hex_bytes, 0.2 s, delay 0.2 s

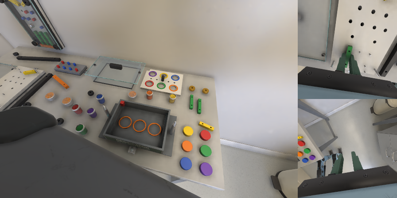R 429 249 -10, 0 100 0, 91 0 -40, 26. L -693 399 325, 0 100 1, 97 0 -25, 12. Base. Camera 431, 0 80 60, 100 0 0

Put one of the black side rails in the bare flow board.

800800800800800800C3C7FF7FF7C2800800800C36800800800
